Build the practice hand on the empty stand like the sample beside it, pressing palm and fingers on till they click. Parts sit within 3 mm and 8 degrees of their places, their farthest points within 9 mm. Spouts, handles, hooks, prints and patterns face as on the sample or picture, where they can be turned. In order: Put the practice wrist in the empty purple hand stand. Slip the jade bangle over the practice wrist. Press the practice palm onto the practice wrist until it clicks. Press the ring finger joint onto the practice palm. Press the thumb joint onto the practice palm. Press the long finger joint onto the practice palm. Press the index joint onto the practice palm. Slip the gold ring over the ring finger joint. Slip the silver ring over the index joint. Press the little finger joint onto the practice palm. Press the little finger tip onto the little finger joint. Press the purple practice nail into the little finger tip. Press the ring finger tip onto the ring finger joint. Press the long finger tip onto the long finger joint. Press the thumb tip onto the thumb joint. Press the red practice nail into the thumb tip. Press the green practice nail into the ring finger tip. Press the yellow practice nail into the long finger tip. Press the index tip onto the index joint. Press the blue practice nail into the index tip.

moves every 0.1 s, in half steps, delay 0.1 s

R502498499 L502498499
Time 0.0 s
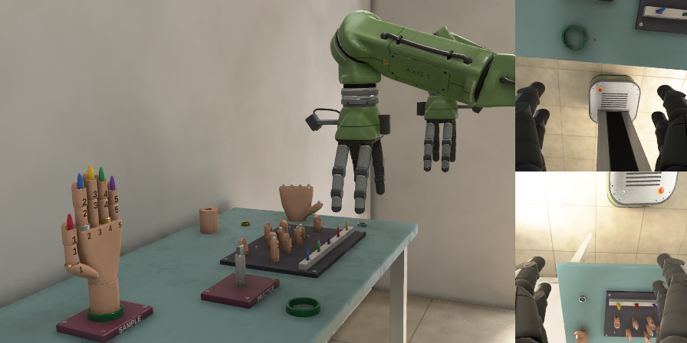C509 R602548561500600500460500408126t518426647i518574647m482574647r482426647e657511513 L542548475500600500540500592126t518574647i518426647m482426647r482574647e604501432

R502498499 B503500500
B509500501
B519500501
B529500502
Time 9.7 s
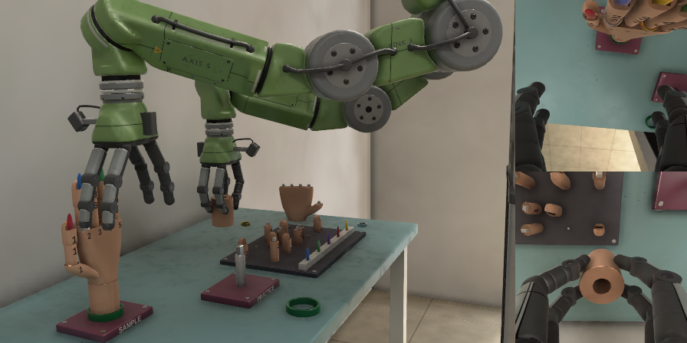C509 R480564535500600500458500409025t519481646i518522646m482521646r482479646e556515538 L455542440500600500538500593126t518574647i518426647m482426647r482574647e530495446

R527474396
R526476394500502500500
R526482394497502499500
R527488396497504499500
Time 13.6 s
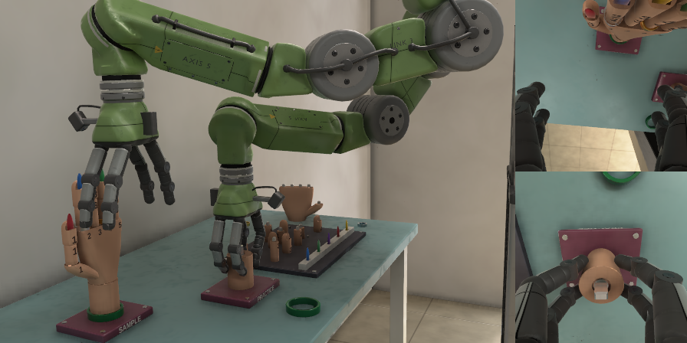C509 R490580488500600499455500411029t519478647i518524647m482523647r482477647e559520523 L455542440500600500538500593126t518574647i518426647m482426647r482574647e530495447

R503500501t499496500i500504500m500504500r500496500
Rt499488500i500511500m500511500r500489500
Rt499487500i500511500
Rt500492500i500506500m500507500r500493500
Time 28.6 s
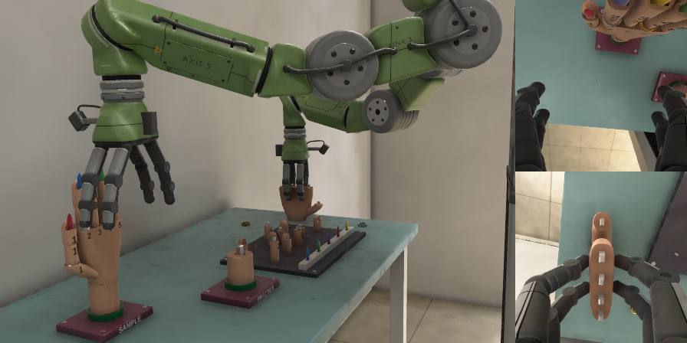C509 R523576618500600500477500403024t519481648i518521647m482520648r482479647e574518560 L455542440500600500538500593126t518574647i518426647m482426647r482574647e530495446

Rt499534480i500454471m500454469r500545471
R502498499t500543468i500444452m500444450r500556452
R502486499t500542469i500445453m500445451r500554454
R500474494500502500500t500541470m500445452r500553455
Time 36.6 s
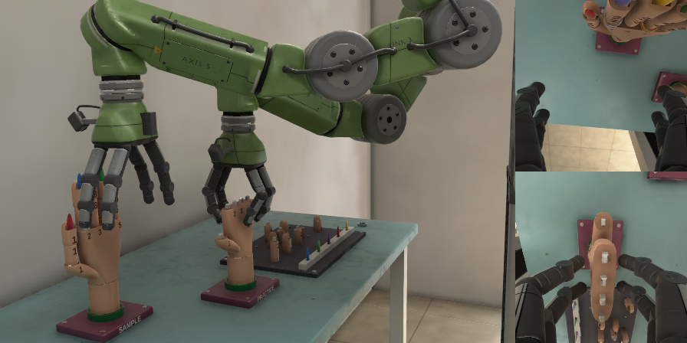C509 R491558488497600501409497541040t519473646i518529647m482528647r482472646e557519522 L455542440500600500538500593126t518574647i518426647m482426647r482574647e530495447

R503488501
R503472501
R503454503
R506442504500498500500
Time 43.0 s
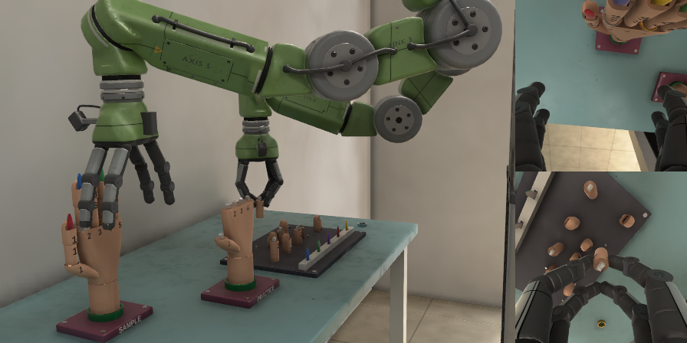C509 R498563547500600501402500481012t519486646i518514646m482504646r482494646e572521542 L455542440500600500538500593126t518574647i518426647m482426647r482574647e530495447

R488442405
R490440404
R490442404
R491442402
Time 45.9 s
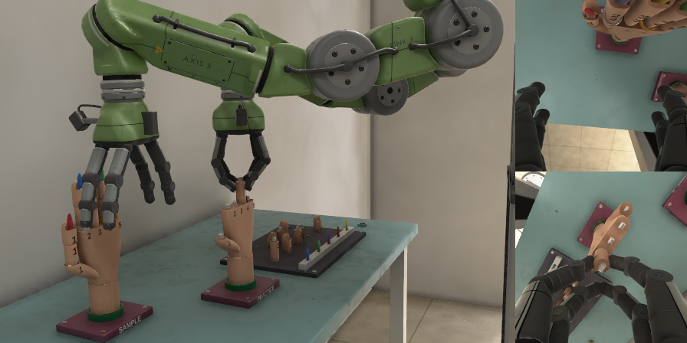C509 R491545495499600498401499486010t518488645i518514646m482504645r482494645e559506526 L455542440500600500538500593126t518574647i518426647m482426647r482574647e530495447

hold
hold
hold
R502516506
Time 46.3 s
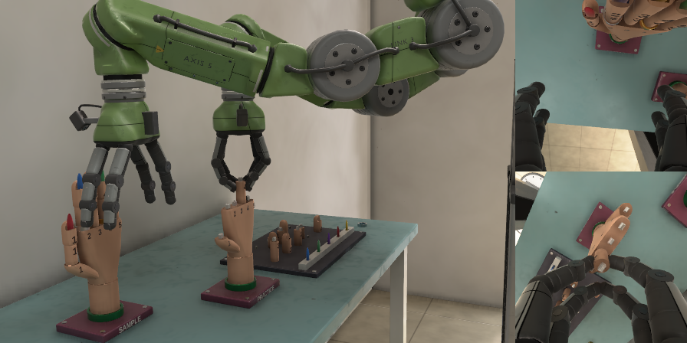C509 R491545495499600498401498486010t518488645i518514645m482504645r482494645e559507526 L455542440500600500538500593126t518574647i518426647m482426647r482574647e530495446

R503506503
R503498501506502498500
R503492501504502499500
R503492501
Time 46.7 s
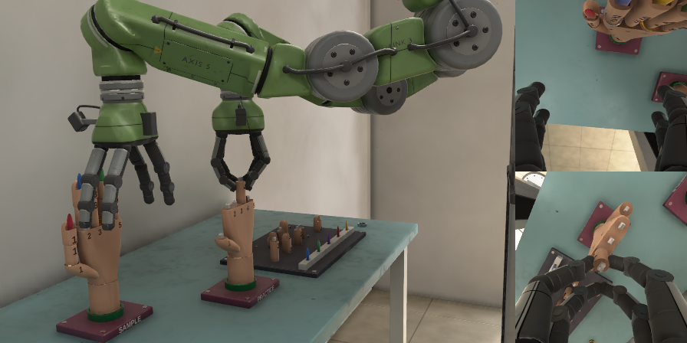C509 R491544495500600499401500487011t518487645i518514645m482504645r482494645e559506525 L454542440500600500538500593126t518574647i518426647m482426647r482574647e530495446

hold
hold
hold
R503498501
hold
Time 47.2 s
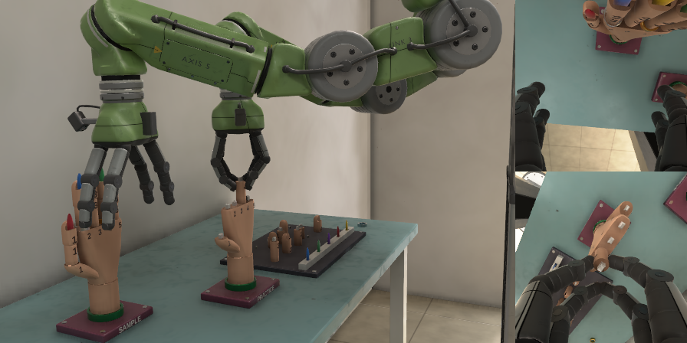C509 R491544495500600500401500487011t518487646i518514646m482504645r482494645e559505525 L455542440500600500538500593126t518574647i518426647m482426647r482574647e530495447

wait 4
Rm500464472r500536473
Rm500465472r500535473
Rt500527485i500462477m500467474r500533475
Rt500514494i500480491m500484490r500516490
Rt500499500i500499500m500503500r500497500
Ri500501500m500505501r500495501
Rt500499500i500501500m500506501r500494501
Rt500499499i500501499m500505500r500495500
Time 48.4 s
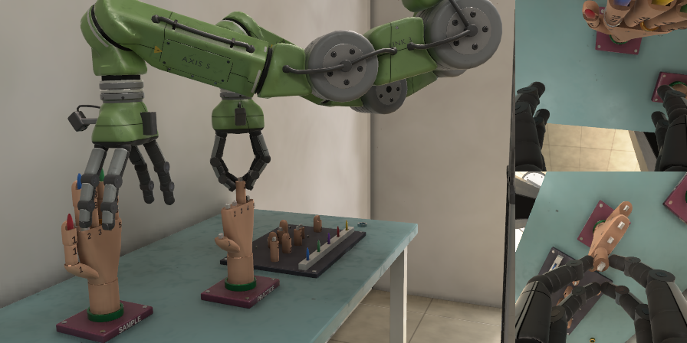C509 R491544495500600500401500487015t518485646i518516646m482507646r482491645e558505525 L455542440500600500538500593126t518574647i518426647m482426647r482574647e530495447

Rt500497500i500502500m500504500r500496500
R503500501t500492500i500508500m500512501r500489501
Rm500513501
Rt500496501i500505501m500510501
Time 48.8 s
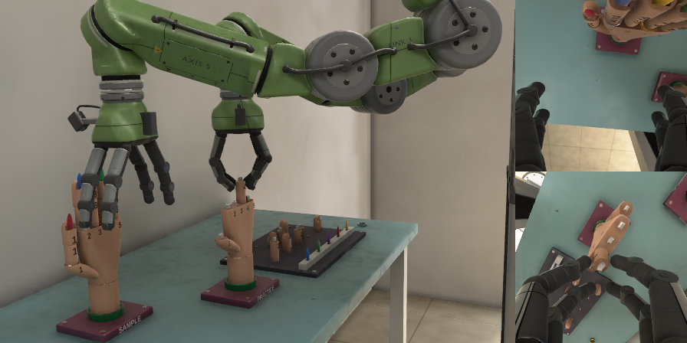C509 R491544495500600500401500487024t518480646i518520646m482515646r482483646e558505525 L455542440500600500538500593126t518574647i518426647m482426647r482574647e530495447

Rt500500501i500500501
R503490501t500501500i500498500
R503476501t500501500
R504470518
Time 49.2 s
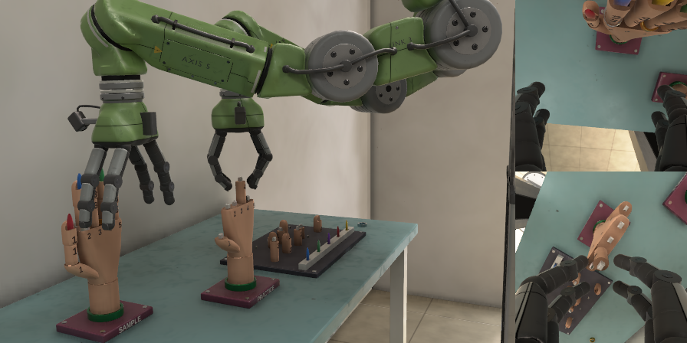C509 R491543495500600500401500487028t518478647i518522647m482522647r482478647e558505525 L455542440500600500538500593126t518574647i518426647m482426647r482574647e530495447

R503476541500498500500
R506498570500494500500m500499500r500501500
R510526589500492500500
R515546598500492500500
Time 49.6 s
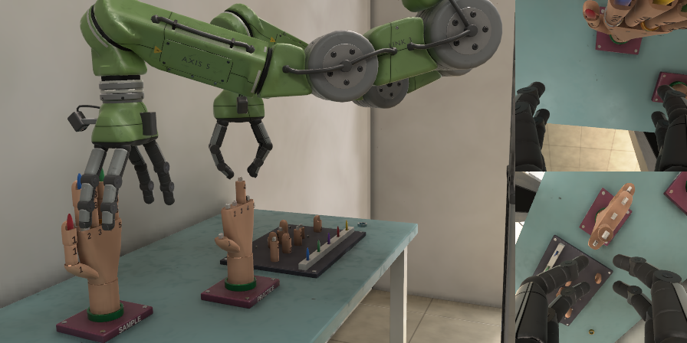C509 R492540505500600500401500484027t518478647i518522647m482522647r482478647e560503528 L455542440500600500538500593126t518574647i518426647m482426647r482574647e530495447

R521552596500492500500
R526554592502490499500
R530558591502490499500
R534558590502492499500
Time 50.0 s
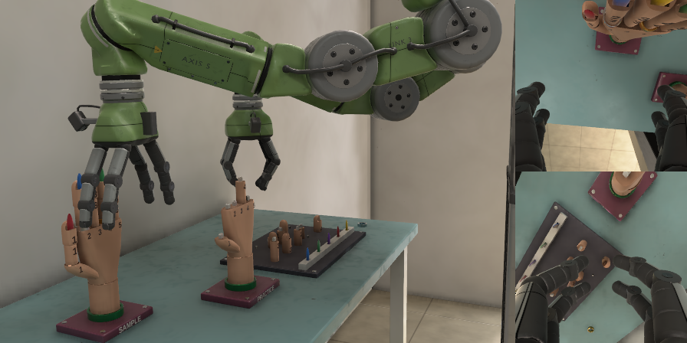C509 R496552525500600499403500477027t518478647i518522647m482521647r482479646e568510536 L455542440500600500538500593126t518574647i518426647m482426647r482574647e530495447

R536560589502492499500
R535560587502492499500
R535560587501492502500
R534558584501492502500
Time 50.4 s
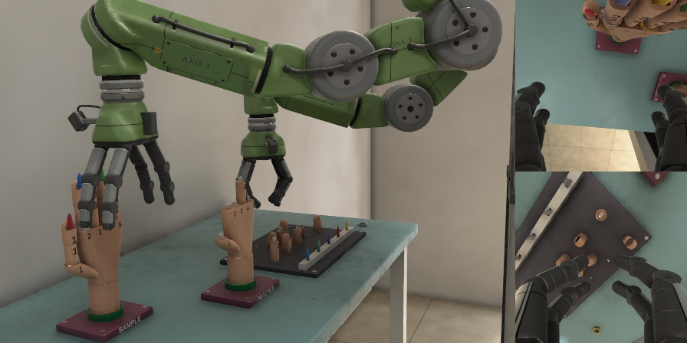C509 R503564544500600499404500472027t518478647i518522647m482521647r482479646e577516540 L455542440500600500538500593126t518574647i518426647m482426647r482574647e530495446

R531554576502492499500
R523542558502494499500
R517528539502496499500
R509514520
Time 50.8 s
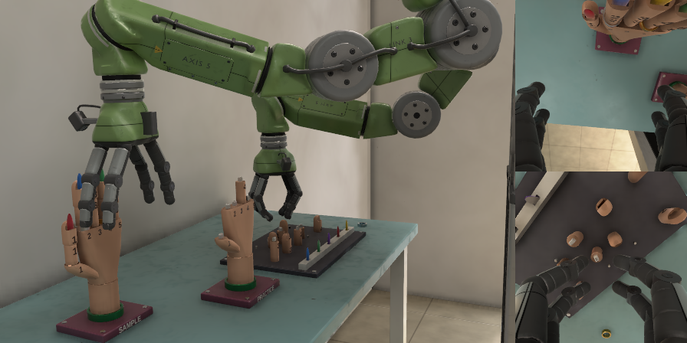C509 R508575558500600499406500467027t518478647i518522647m482521647r482479646e583519542 L455542440500600500538500593126t518574647i518426647m482426647r482574647e530495446

hold
hold
R502498499
hold
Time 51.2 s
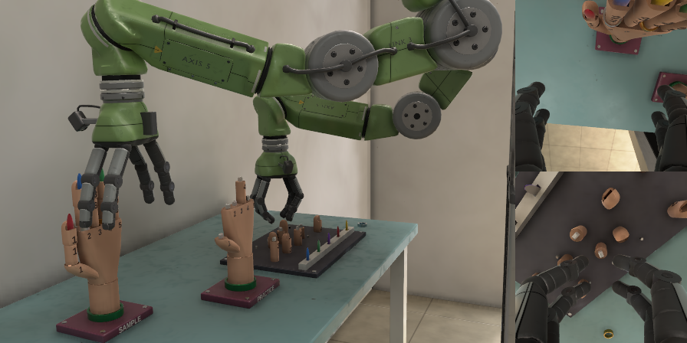C509 R509576560500600500406500466027t518478647i518522647m482521647r482479646e584520542 L455542440500600500538500593126t518574647i518426647m482426647r482574647e530495446

R502502499
R500510500
R500520500
R502532499501498502500
R502538499
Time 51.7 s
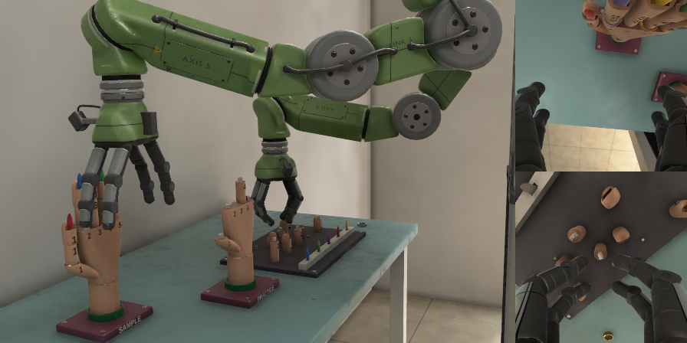C509 R509578560500600500406500466027t518478647i518522647m482521647r482479646e583520542 L455542440500600500538500593126t518574647i518426647m482426647r482574647e530495446

R502530499
R502518499t500504500i500497500m500496500r500503500
R502508499t500505500i500495500m500495500r500505500
Rt500505500m500495500
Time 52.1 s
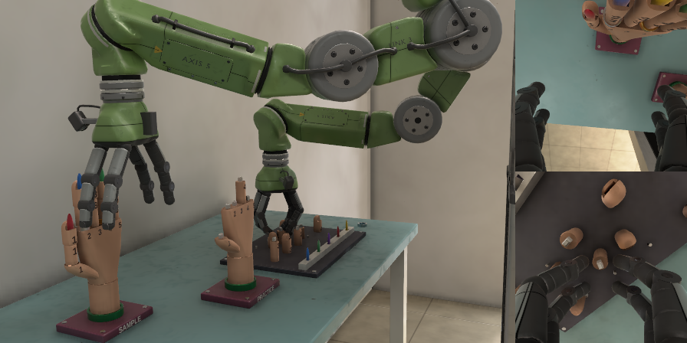C509 R509585560500600500406500466026t518479647i518521646m482521647r482479646e584522542 L455542440500600500538500593126t518574647i518426647m482426647r482574647e530495446

Rt500505500i500495500m500495500r500505500
Rt500505500i500495500m500495500r500505500
Rt500505500i500495500m500495500r500505500
Rt500500499i500500499m500495500r500505500
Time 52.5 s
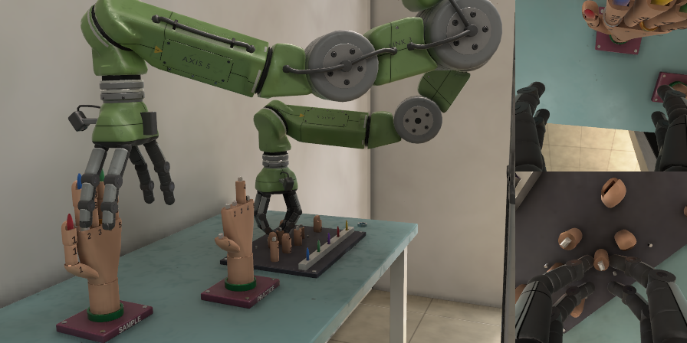C509 R509585560500600500406500466016t518485647i518517647m482515647r482485647e584522542 L455542440500600500538500593126t518574647i518426647m482426647r482574647e530495446

Rt500499499i500500499m500495500r500505500
Rm500495500r500505500
Rm500494500r500505500
Rm500495500r500505500
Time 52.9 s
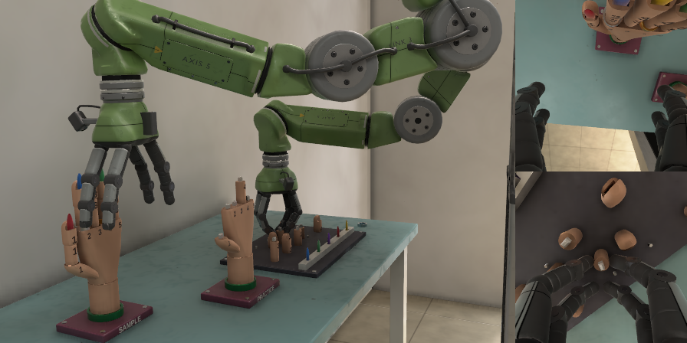C509 R509585560500600500406500466017t518484647i518517646m482509647r482490647e584522542 L455542440500600500538500593126t518574647i518426647m482426647r482574647e530495446

Rt500503499i500496499m500496498r500504498
Rt500508497i500488496m500489494r500510495
Rt500513495i500481492m500483490r500517490
Rt500513495i500481492m500482490r500518491
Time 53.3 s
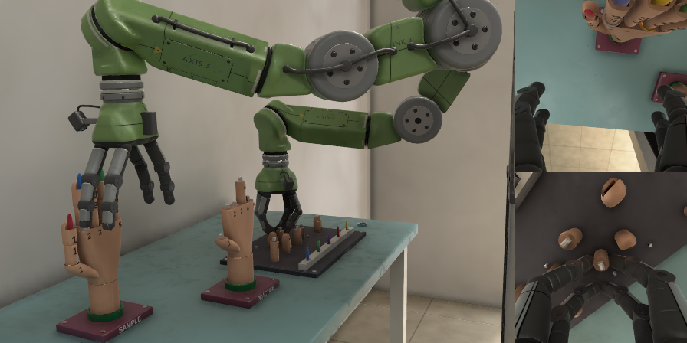C509 R509585560500600500406500466014t518485646i518516646m482506646r482493646e584522542 L455542440500600500538500593126t518574647i518426647m482426647r482574647e530495446

R502490499t500513494
R502480499r500517491
R502470499500498500500t500513495
R501460496500492500500
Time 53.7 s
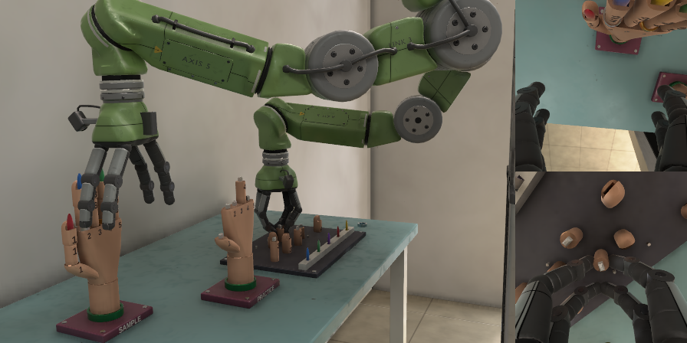C509 R509583560500600500406500465012t518487646i518515646m482505646r482494646e584522542 L455542440500600500538500593126t518574647i518426647m482426647r482574647e530495446

R492448482500478500500
R481442466500464500500
R470444449499456498500
R464452436499454498500
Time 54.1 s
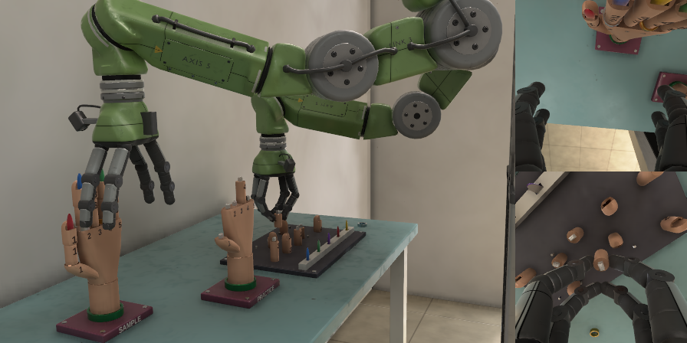C509 R507573556499600501412500452012t518487646i518515646m482505646r482494645e582519542 L455542440500600500538500593126t518574647i518426647m482426647r482574647e530495446

R459460427500452500500
R456464424498450501500
R457468421498450501500
R457472421498452501500
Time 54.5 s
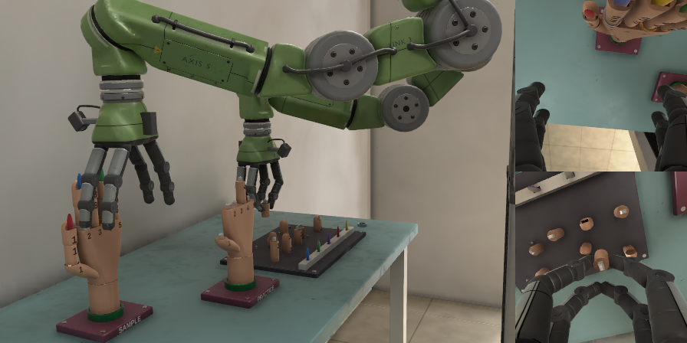C509 R498564541500600501434500425012t518487646i518515646m482505646r482494645e574515540 L455542440500600500538500593126t518574647i518426647m482426647r482574647e530495447

R459476421500452500500
R457474421500452500500
R459474421498452501500
R459476419498452501500
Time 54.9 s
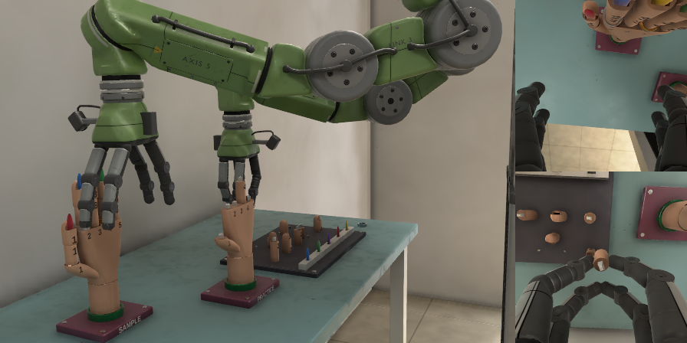C509 R488559525500600501464501407012t518487646i518515646m482505646r482494645e563511536 L455542440500600500538500593126t518574647i518426647m482426647r482574647e530495447

R461478420498452501500
R462476418498450501500
R465476419498452501500
R469476418498452501500e455462460
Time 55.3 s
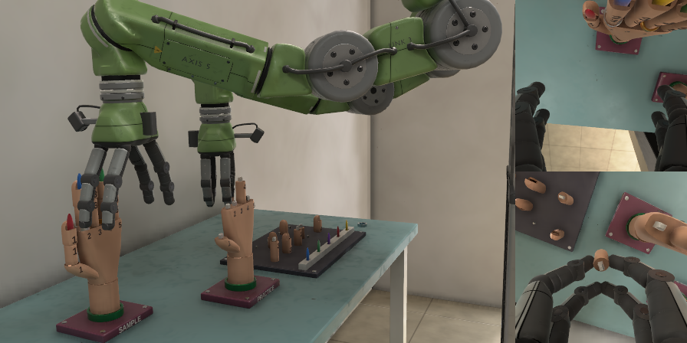C509 R479554507500600500499500400012t518487646i518515646m482505646r482494645e552505529 L455542440500600500538500593126t518574647i518426647m482426647r482574647e530495447

R473476416499452503500e458460457
R479476412499452503500
R492480412498452501500
R505484414498452501500
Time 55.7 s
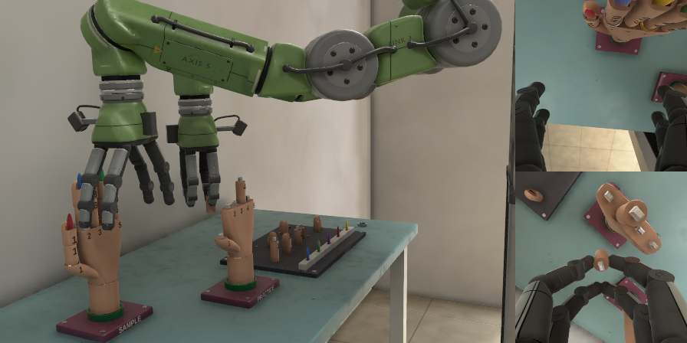C509 R473550489500600501534500406012t518487646i518515646m482505646r482494645e543497519 L455542440500600500538500593126t518574647i518426647m482426647r482574647e530495447

R522492427499456503500
R536498442499462503500
R534500463498474501500
R525502481500486500500
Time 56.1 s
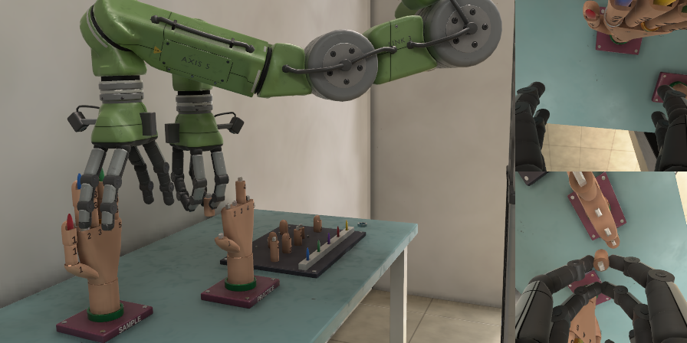C509 R476548473500600500562501422012t518487646i518515646m482505646r482494645e543494512 L454542440500600500538500593126t518574647i518426647m482426647r482574647e530495447

R513500496500494500500
hold
R503498501
hold
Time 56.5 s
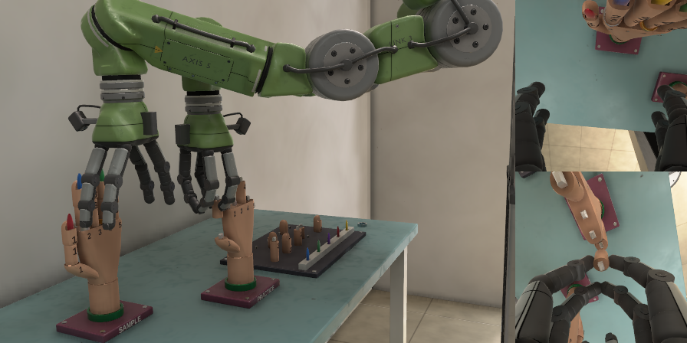C509 R479548471500600500567501426012t518487646i518515646m482505646r482494645e545494511 L455542440500600500538500593126t518574647i518426647m482426647r482574647e530495447

hold
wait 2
R504498501
hold
R503498501
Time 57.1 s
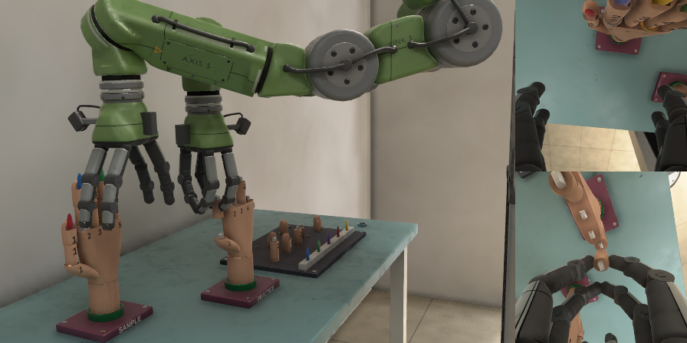C509 R479548471500600500567500426012t518487646i518515646m482505646r482494645e545494511 L455542440500600500538500593126t518574647i518426647m482426647r482574647e530495447

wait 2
R505504503500498500500t500521489i500470485m500472482r500528482
R508512504500494500500t500527484i500462477m500464473r500536474
R508520506500492500500t500528483i500462476m500463472r500536473
R508526506501490502500i500461476r500536473
